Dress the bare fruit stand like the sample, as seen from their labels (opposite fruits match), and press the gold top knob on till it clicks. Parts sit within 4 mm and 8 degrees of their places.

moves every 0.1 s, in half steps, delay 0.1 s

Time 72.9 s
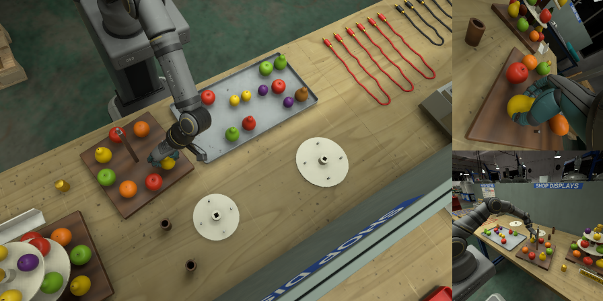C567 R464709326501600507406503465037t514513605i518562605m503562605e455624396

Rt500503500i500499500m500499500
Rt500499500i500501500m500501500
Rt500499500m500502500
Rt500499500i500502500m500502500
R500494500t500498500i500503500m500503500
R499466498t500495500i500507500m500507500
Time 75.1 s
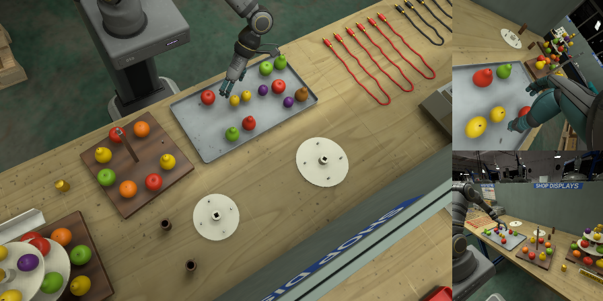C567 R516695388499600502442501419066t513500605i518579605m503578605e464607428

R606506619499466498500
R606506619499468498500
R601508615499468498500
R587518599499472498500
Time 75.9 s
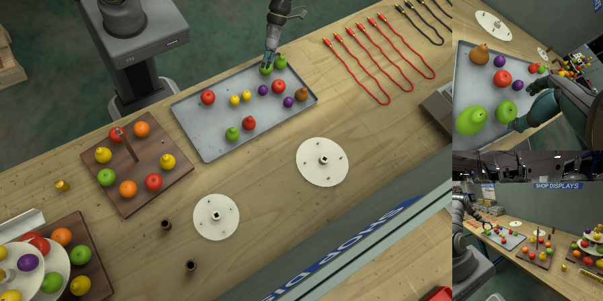C567 R545701421500600500471500404066t513499605i518579605m503578605e478621440

hold
R499498498
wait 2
R499522498
R498546499
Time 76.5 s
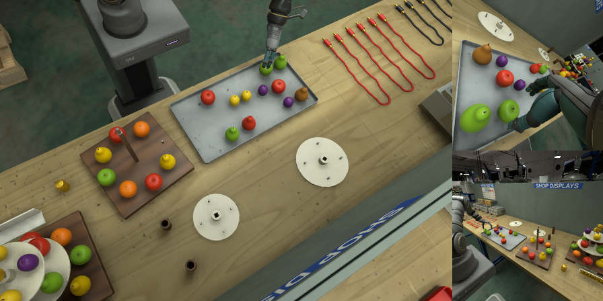C567 R545701421500600500471500404066t513500605i518579605m503578605e479622441

R498564499
R498564499
R498550499500500500500
R498534499
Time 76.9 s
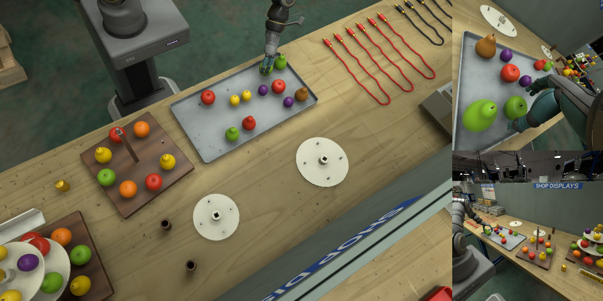C567 R545710421500600500471500404066t513500605i518579605m503578605e481626441

R498518499
hold
R499502498
hold
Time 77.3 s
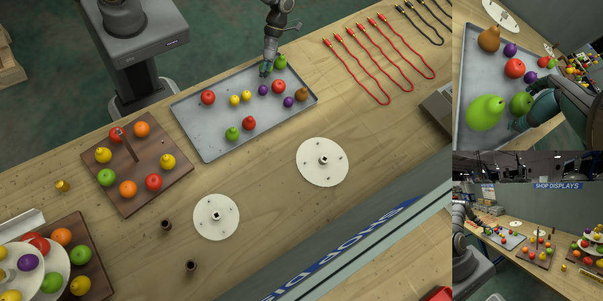C567 R545714421500600500471500404066t513500605i518579605m503578605e482629441

hold
hold
Rt500505500i500494500m500495500
R498500499t500510500i500489500m500489500
Rt500511500i500488500m500488500
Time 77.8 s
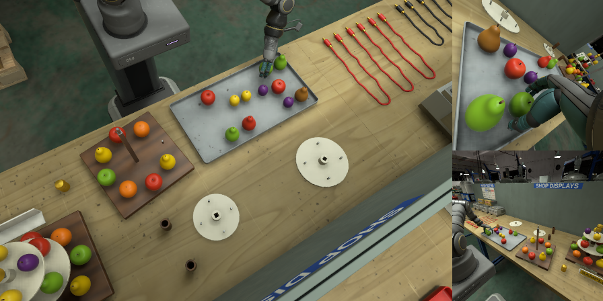C567 R545715421500600500471500404061t513502605i518575605m503576605e482629441

Rt500511500i500488500m500488500
R499500498t499510500i500488500m500488500
R499494498t499500500i500499500m500499500
R499466498t500506499i500499499m500500499
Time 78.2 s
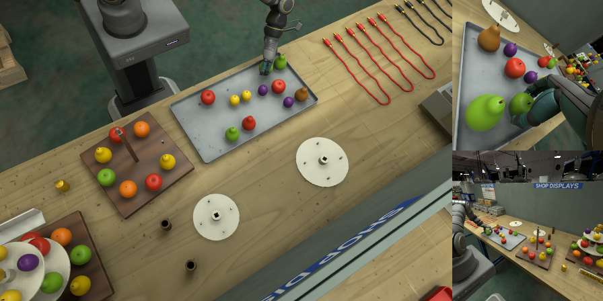C567 R545715421500600500471500404043t513508605i518564606m503564606e482629441

R492436492t501512499i500497499m500500499
R462426465500502500500t501514499i499494499m500497499
R425438434500504500500t501512499i499493499e448414465
R395460407500508500500t501513499i499490499m501493499
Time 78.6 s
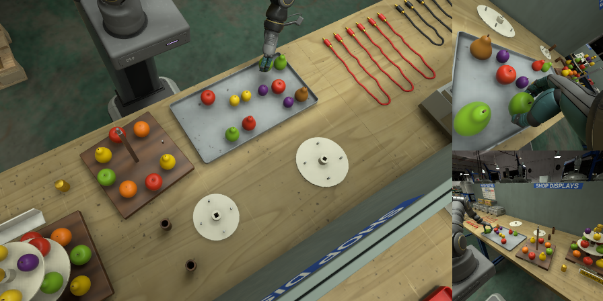C567 R542706419500600500471500404043t513511605i518566605m503566606e479623441

R382476395500510500500i500490499
R377486391499510502500
R377490391499510502500
R377492391499510502500
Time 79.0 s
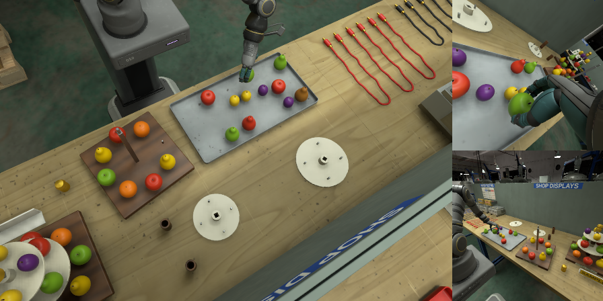C567 R523702401500600500466500406042t513510605i518564605m504565606e468609434

R377492391500510500500
R377494391500508500500
R377494391500508500500
R377496391499508502500
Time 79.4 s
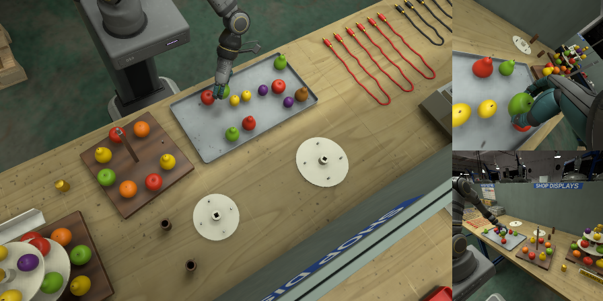C567 R503701383501600500461500408042t513510605i518564605m504565606e457601430

R377496391499510502500
R377498391499510502500
R377498391500510500500
R379500392500510500500
